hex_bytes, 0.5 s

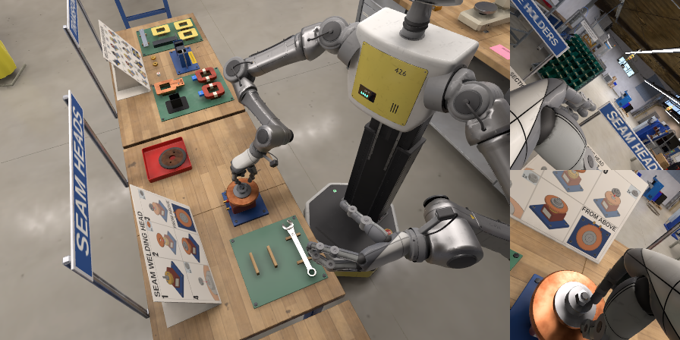R -107 987 696, 0 100 0, -98 0 -19, 12, tips 15 31 134, 16 72 135, 7 47 80, -11 44 71. L 115 587 294, -77 4 64, 64 -6 77, 104, tips 9 10 133, 25 -112 135, 7 -113 135, -11 -113 131. Base. Camera 1121, -5 80 60, 100 7 0

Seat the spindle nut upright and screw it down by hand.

8C4936818800800800E3A8008008007FF8007FD8008008008008008007FE7FB803800800800000800800800800800800800800800800800800800800800
